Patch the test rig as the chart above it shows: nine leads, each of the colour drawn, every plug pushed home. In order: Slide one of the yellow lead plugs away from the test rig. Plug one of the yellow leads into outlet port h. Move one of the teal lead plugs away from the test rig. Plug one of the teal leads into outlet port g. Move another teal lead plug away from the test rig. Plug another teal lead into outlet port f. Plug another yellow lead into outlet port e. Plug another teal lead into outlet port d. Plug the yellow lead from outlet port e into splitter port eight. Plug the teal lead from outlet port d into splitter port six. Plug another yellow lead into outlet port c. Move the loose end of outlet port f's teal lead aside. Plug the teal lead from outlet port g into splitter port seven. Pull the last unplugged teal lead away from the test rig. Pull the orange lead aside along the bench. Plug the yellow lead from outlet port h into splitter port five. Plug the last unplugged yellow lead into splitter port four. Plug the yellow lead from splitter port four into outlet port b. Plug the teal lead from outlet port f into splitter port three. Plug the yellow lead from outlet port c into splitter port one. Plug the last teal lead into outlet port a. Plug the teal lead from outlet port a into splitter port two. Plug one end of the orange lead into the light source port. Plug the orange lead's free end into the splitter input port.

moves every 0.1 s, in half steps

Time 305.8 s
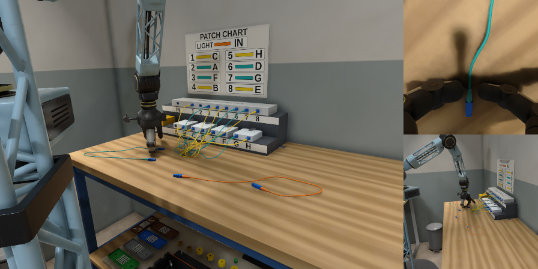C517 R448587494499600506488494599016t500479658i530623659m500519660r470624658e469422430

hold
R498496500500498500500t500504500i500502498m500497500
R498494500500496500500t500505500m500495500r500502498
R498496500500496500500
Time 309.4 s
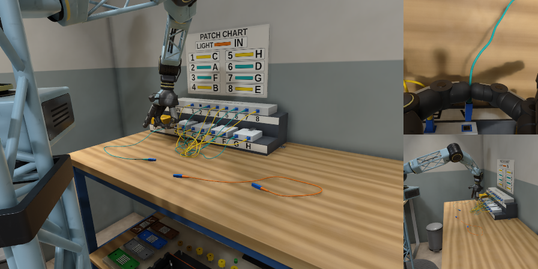C517 R457573526487599496423492563000t500489658i530601675m500508660r470595676e486447431

R511504507508498502500
R513504507506498501500
R508500510
R507500512
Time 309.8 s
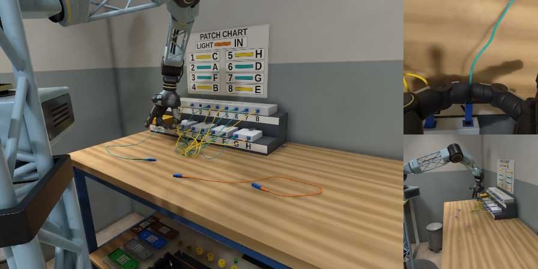C517 R459573528486599499422490562000t500489658i530601675m500508660r470595676e488448430

R509500513
R510500511
R508500510
R509498513
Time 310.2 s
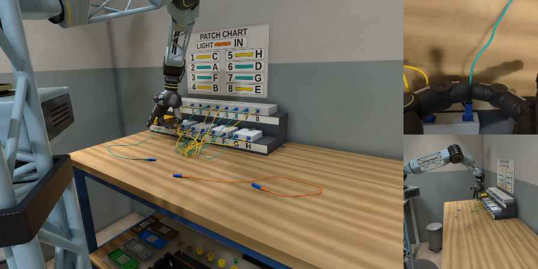C517 R460573530486599499422490562000t500489658i530601675m500508660r470595676e488450431

R513498515
R515500516
R517500516
R511500513
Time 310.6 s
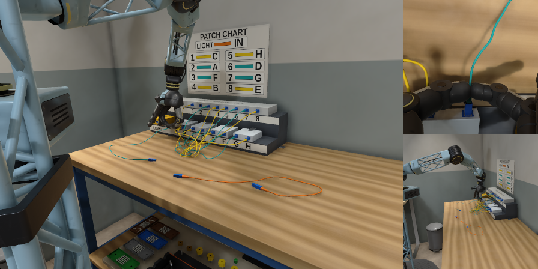C517 R461573531486599499422490562000t500489658i530601675m500508661r470595676e487451432

hold
hold
R509498506t500516489i500508495m500475481r500503499
R504498501t500510494i500515490m500484490r500513493
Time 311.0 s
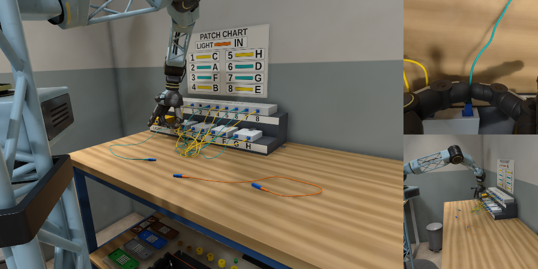C517 R461573531486599499422489562000t500489658i530603673m500508661r470596676e487451432

R502498500500500500500t500500498i500521485m500500497r500526484
R502496499t500500499i500518486m500502500
R500478498t500496500i500510492m500506500r500516488e506492491
R497454495t500492500i500505496m500510500r500508493
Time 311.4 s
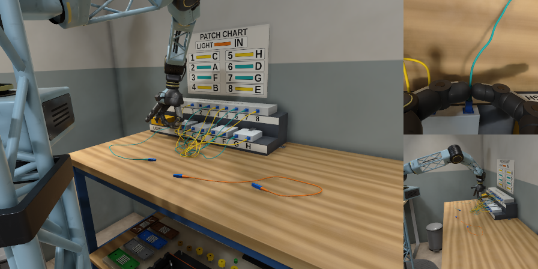C517 R462571531486599499422489562001t500487658i530620661m500511660r470621660e488450431

R494426490500502500500t500490500i500505496m500510499
R490414481500506500500t500493500i500504496m500506500
R490434465499514498500t500497500
R488466448499524498500e503440464
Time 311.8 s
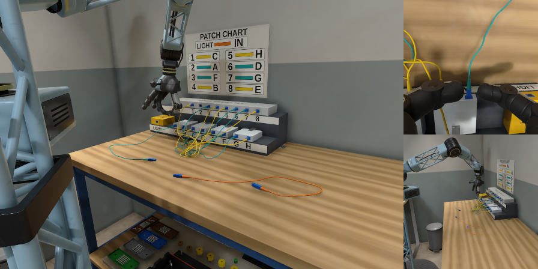C517 R460557526487599500427490567017t500479658i530624657m500519660r470624657e487437425

R488496441499528498500e504450466
R489512437499532498500e499452469
R485524420497542495500e487440470
R480532398497552495500e475428469
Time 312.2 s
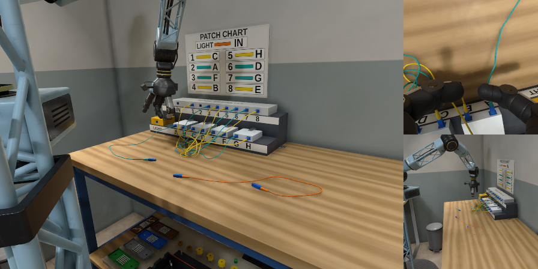C517 R457560511491600503447493585017t500479658i530625657m500519660r470624657e487426419

R477532383498558493500e462420472
R476534379496560493500e451424480
R476536381493562494500
R477536383493562494500
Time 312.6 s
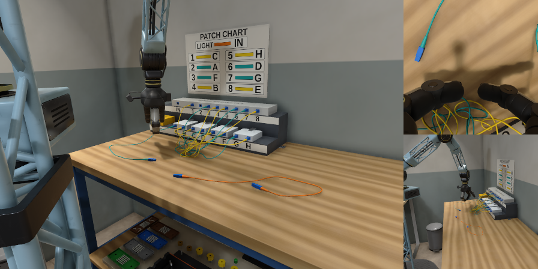C517 R453567487497600503488496599017t500479658i530625657m500519660r470624657e477411414

R480532390493556496500
R481528403493550496500
R489522427495538497500
R491514452497524497500
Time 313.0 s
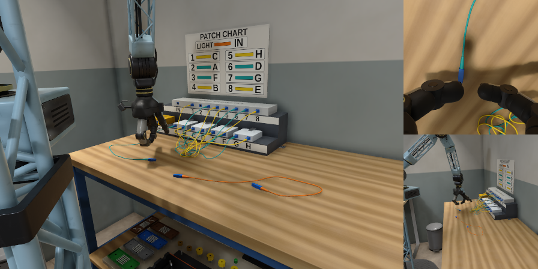C517 R450572469500600501520499598017t500479658i530625657m500519660r470624657e464402416

R496506476498512500500
hold
hold
hold
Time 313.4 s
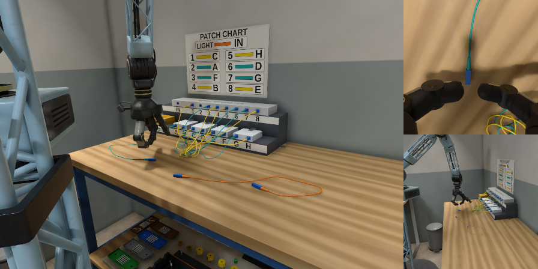C517 R449573467500600501524499597017t500479658i530625657m500519660r470624657e462401416

R490512500e495508511
R481526501502500499500e481512526
R475540502507502498500
R474544504
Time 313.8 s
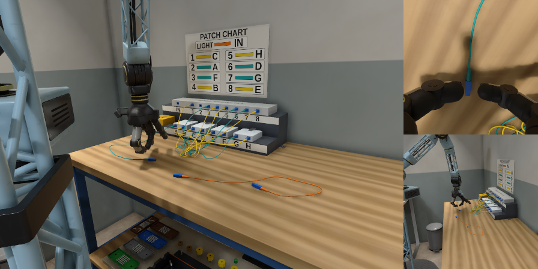C517 R446579467501600503524497597017t500479658i530625657m500519660r470624657e458403421

R479544501504500499500
R489540501504500499500t500503500m500498500
R494530499t500506500m500495500
R498520501m500495500
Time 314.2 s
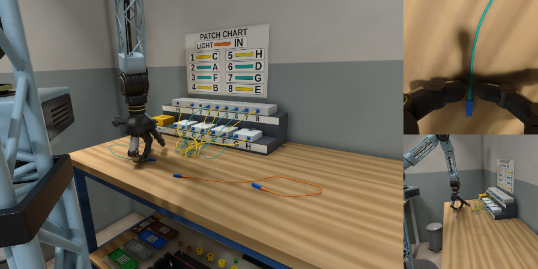C517 R443586468501600505525495597011t500482658i530625657m500516660r470624657e451407429

Rm500495500
R500504500t500503500m500495500
Rt500503500m500495500
Rt500503500m500495500
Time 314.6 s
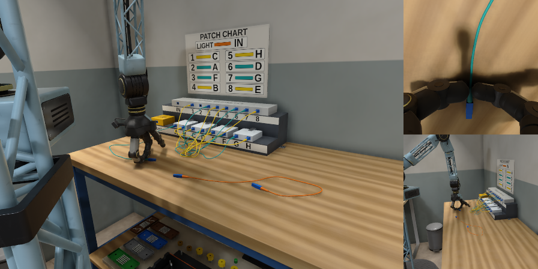C517 R443587468501600505524494597001t500486658i530625657m500511660r470624657e450408430

Rt500504500m500495500
Rt500504500
Rt500501500m500499499
Rt500502498i500497502m500494496r500498502
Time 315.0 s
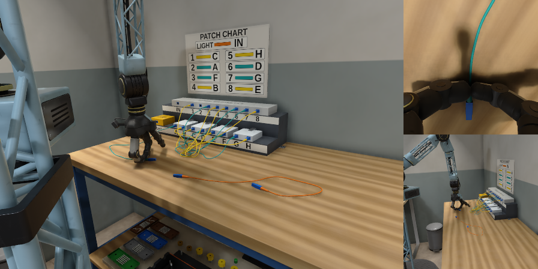C517 R443587468501600505524494597000t500488658i530625657m500509661r470625657e450408430

Ri500495505m500493495r500495504
Rt500504497i500495504m500492496r500494505
Ri500495505m500492496
R500496500t500505497i500497502m500491496r500495504
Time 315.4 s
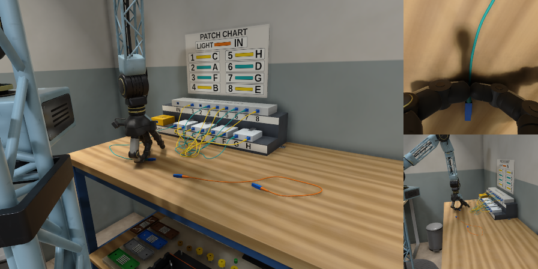C517 R443587468501600505524494597000t500488658i530617664m500508660r470619662e450408430

R502478500t500506497m500491495r500495504
R503452503500496500500i500502499m500490495r500495504
R509418513500488500500e532450436
R517394523500480502500t500507496i500503498m500489494r500497502e530438421
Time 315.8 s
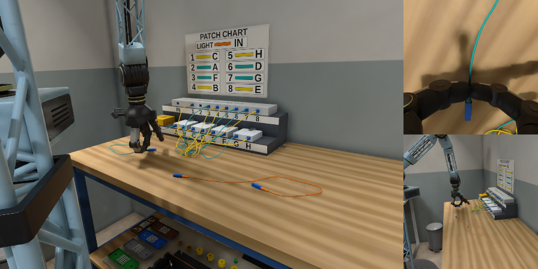C517 R445575469501600506519494598000t500487658i530617664m500507661r470614666e453402423

R521386532499472504500t500508495i500499500m500488493e525438417
R522388536501466504500i500497502m500487492r500498501e529450423
R527394542499462506500t500509495i500496503r500497501e545466427
R534394547499458506500t500509494i500494504m500486491r500497502e556482433
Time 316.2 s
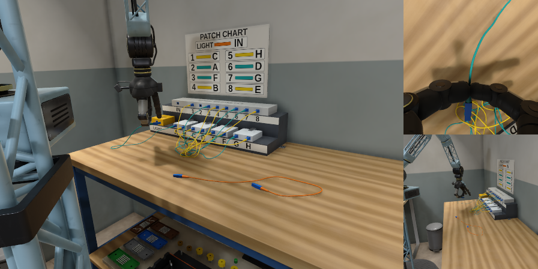C517 R449553477497600505495495600000t500488658i530614665m500507661r470610668e458391407

R541400558499454506500e562500447
R548412572499448506500t500510493m500484490r500498501
R558432589496442507500t500511493i500496502r500498501
R568460601496440507500m500483488r500498501
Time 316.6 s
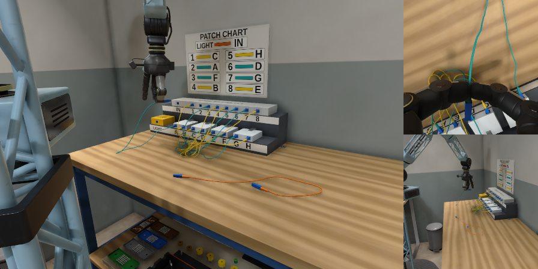C517 R458537489493600502463495593000t500488658i530609669m500507661r470608669e471394400

R572486609497442505500
R573506613497446503500t500512493i500498501m500481488r500498502
R572526610497454503500
R569548606498464501500t500513492i500498502m500480486r500497502e534622580
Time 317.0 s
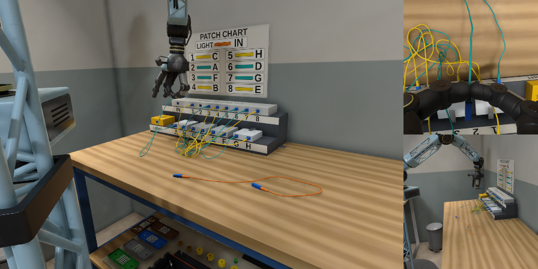C517 R474537514489599495429496570000t500488658i530606670m500507661r470606671e483414412

R565562596498476500500i500497502m500479485
R558566589500488498500t500514491m500478485
R552556573502494499500i500497501m500477484r500498501
R539538551
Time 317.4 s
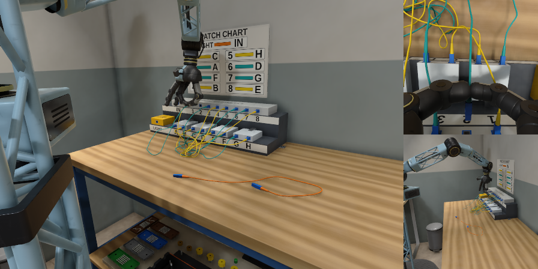C517 R485549530489599493423496563000t500488658i530602672m500507661r470603672e485437427

R525522531t500515490i500498501m500476483r500497501
Rt500516489i500498501m500475482r500497501
R501504504500500498500
R500500500t500517489i500497502m500474481r500498501
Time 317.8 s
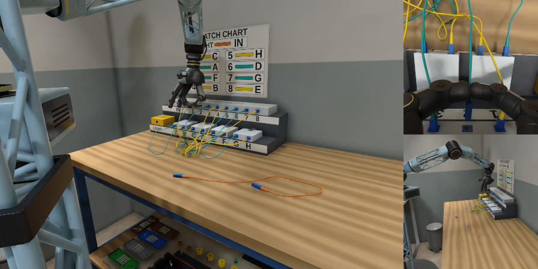C517 R488551533490599493423496563000t500488659i530600673m500507661r470600673e485442430

hold
Rt500518488i500497502m500473479r500497502
Rt500518487m500472478
hold
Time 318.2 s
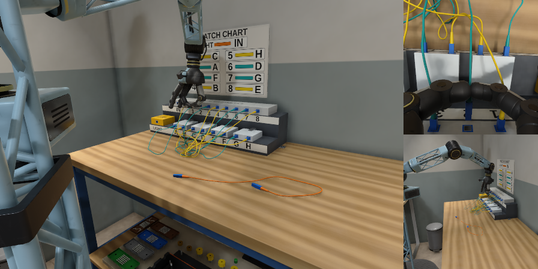C517 R488551533490599494423496563000t500489659i530598675m500508661r470598675e484442430

R503500505i500498501m500471478r500497501
R506500510500500498500
R509502513
R510500511
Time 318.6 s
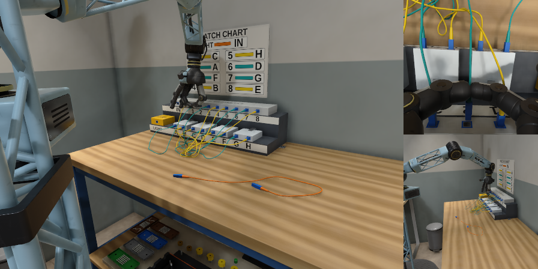C517 R489551535491599494423497563000t500488659i530596676m500508661r470595676e484443431

R510500509
R510500511
R509500513
R507500512
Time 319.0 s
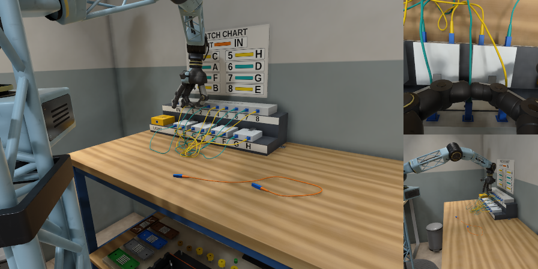C517 R491551537490599494423497563000t500488659i530596676m500508661r470595676e483446433

R510500511
R511500513
R513500515
R516498518502498500500
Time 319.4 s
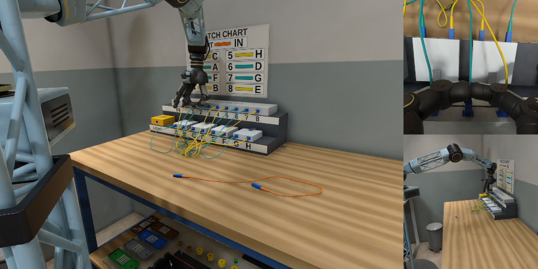C517 R492551539490599493422497563000t500488659i530596676m500507661r470595676e482448434

hold
R512500511
hold
hold
hold
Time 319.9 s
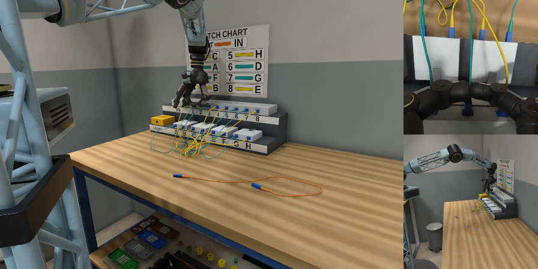C517 R492551539490599494421496562000t500488659i530596676m500507661r470594676e482448434

R507498506t500519486i500498500m500471477
R503498503t500516489i500503498m500474481r500504498
R502498500t500508494i500516491m500488490r500517491
R500496498t500503498i500527483m500498497r500525485
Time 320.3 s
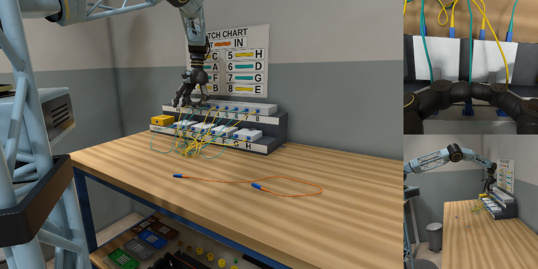C517 R492551539490599494422496562000t500488659i530604671m500508661r470603672e483447434

R498482493500500500500t500498499i500521486m500504499r500525484
R492466484500496500500t500493499i500516488m500509499r500517487
R488466456500484498500t500488499m500512499r500508493e519450464
R487482429500470498500t500491500m500509500
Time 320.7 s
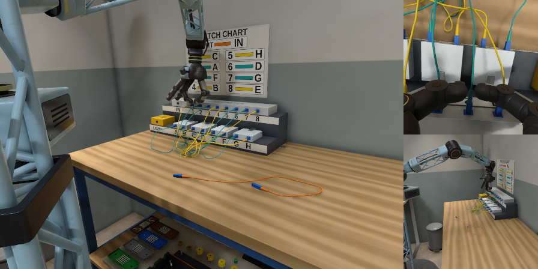C517 R490546533492599494417497556012t500481658i530625657m500517660r470622660e484441430

R491508403500458498500t500496500m500504500r500504497
R489522388502450499500
R487530379502444499500m500499500r500504496e543448420
R487530379502444499500r500501499e540456421
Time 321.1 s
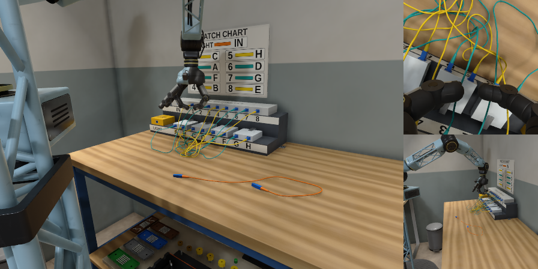C517 R488551510496600494403498523016t500479657i530625656m500519660r470625656e492428415

R489532380502444500500
R489532380502444500500
R487532379502444500500
R487532379502446500500e528472429
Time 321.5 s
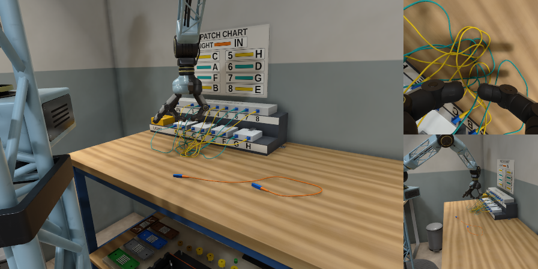C517 R486557485500600495402499483016t500479658i530625656m500519660r470625657e498420400

R488532382502446500500e530478427
R489532380504446501500e528480427
R488532382504446501500e524482428
R489532380502444500500
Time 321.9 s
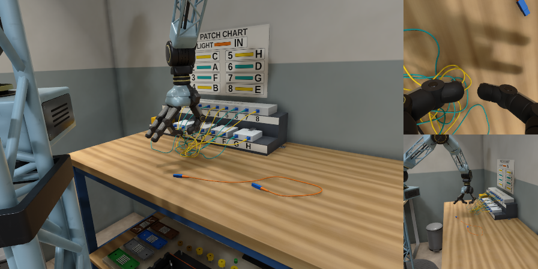C517 R484564461501600498416500446016t500479658i530625656m500519660r470625657e503415385

R489532380501444502500
R490532382501446502500e519490433
R490530390501452502500e520496437
R491526405501458502500
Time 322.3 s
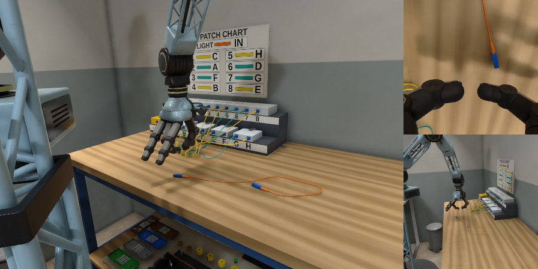C517 R482571437501600500441500419016t500479658i530625656m500519660r470625657e507412371

R493518430501468502500
R493512453500478502500
R498506477500490502500
R500502494
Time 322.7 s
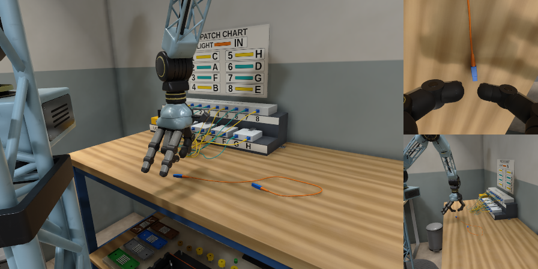C517 R481573429500600500453500412016t500479658i530625656m500519660r470625657e508411365

R500500500500500500500
hold
hold
R508512494498500501500
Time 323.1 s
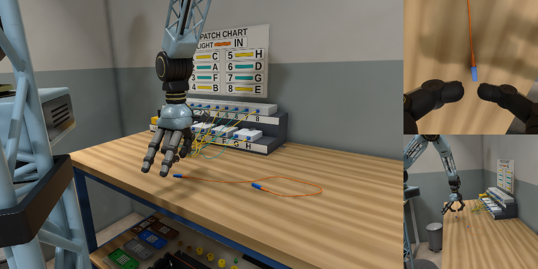C517 R481573429500600500453500412016t500479658i530625656m500519660r470625657e508411365

R517526490495502503500
R524538485493502502500e527538498
R525544483493502502500
R518544486
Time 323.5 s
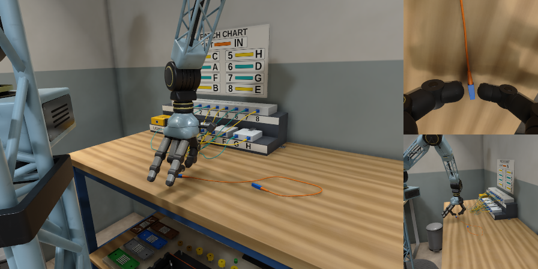C517 R485581426497600496452495412016t500479658i530625656m500519660r470625657e513418365

R512540493498502501500t500501500m500498500
R505530497t500505500m500495500
R502520499
R500510500m500495500
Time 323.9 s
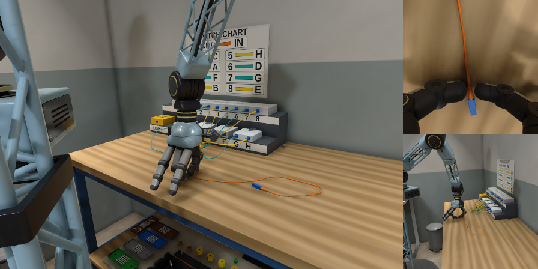C517 R487587425497600495452494413008t500483658i530625656m500514660r470625657e515423367

Rt500504500m500495500
R500500500m500495500
Rt500504500m500495500
Rt500504500m500496500
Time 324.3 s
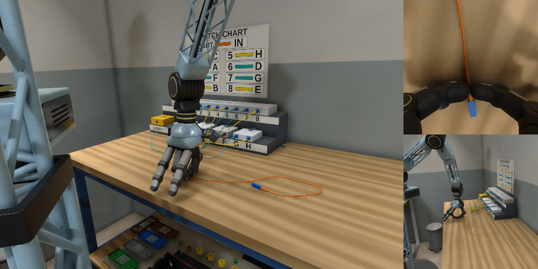C517 R487587425497600495452494413000t500486658i530625656m500509660r470625657e515424368

Rt500504500m500497500
Rt500499500m500499500
Rt500505496i500496503m500489493r500496503
Rt500511491i500493506m500479485r500493506
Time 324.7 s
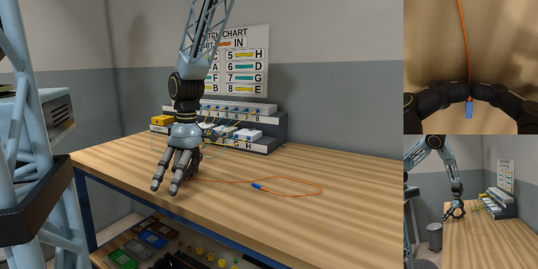C517 R487587425497600495452494413000t500487658i530623658m500508660r470623658e515424368

Rt500517488i500493506m500474479r500493506
R498496500i500492506m500474480r500492506
R495480503i500492506m500473480r500492506e496488491
R487464509i500492506r500492506e489478493
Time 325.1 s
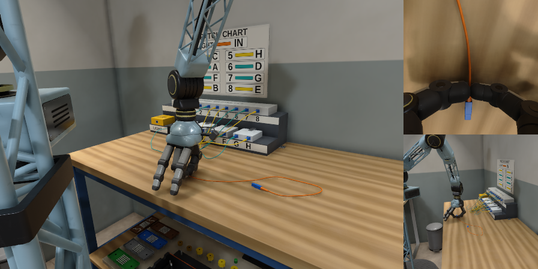C517 R486585426497600495451495413000t500488658i530614666m500508660r470614666e515423367

R463464526498502500500i500492505r500492505e481478520
R433476547498504500500t500517488i500492505r500492505e474486555
R407486568499506498500i500492505r500492505e468498587
R394490577497508497500i500492505r500492505e464504602
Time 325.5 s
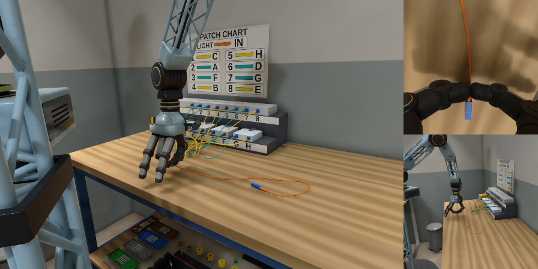C517 R472580436498600495449495414000t500488658i530604672m500508660r470604672e510419377

R388492579496508499500i500492504r500492504e459510607
R387492581498508500500e456514604
R389492582499508498500e450514601
R389492582499510498500i500496501r500496501e447518598
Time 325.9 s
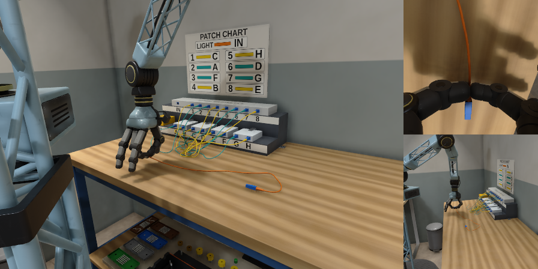C517 R449578453499600493443494418000t500488658i530597675m500508660r470597675e501422398

R392492585498516500500e444520593
R397490590498524500500e441520588
R406490596498536500500e440522584
R411490600498544500500e440524578
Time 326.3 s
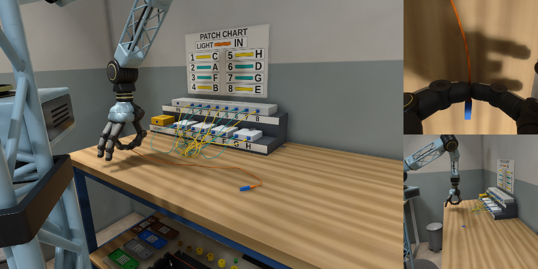C517 R428576472499600491427493432000t500488658i530594676m500508660r470594676e488426417

R419490603500554500500e439522571
R428490606500562500500e437520565
R436488610500568500500e438520559
R446488610500572500500e441522553
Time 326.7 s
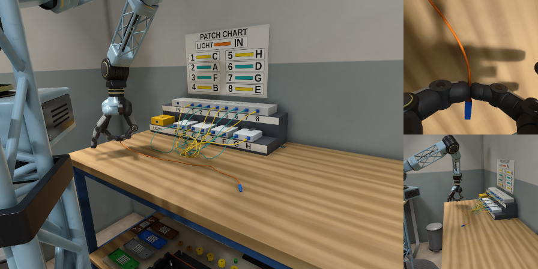C517 R415575491496600491407493464000t500488658i530594676m500508660r470594676e475431431

R464488613498574500500e447524549
R483490617498576500500e452526544
R509490620498574500500e462528536
R533490617498572500500e474532529
